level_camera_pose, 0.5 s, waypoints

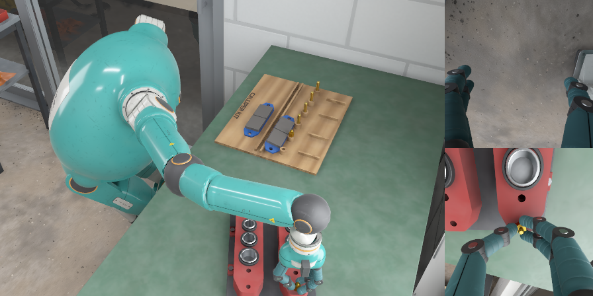R 154 893 538, 0 100 0, 100 0 1, 2, tips 0 -10 145, 12 9 146, -12 9 146. L -261 1594 1588, 0 100 0, 10 0 -100, 126, tips 0 75 145, 12 -74 147, -12 -74 147. Base. Camera 1812, 0 68 73, 100 0 0
R538723385500600500600500501002t500500500i500500500m500500500 L435899647500600500510500400126t500500500i500500500m500500500 B500500500

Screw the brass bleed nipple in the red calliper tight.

R539723385500600500539500408000t500513494i500491496m500492496
